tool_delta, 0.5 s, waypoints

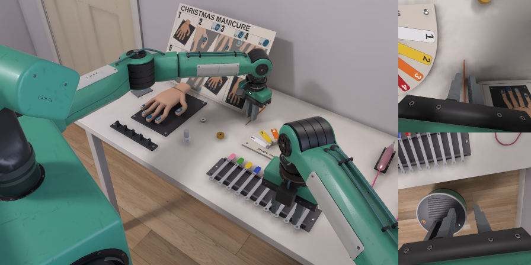R 181 609 431, 0 100 1, 81 0 -59, 36. L 183 768 950, -1 100 0, -65 0 76, 14. Base. Camera 793, 0 67 75, 100 0 0

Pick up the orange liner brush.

R500500500 L499500516500500500500 B500500500
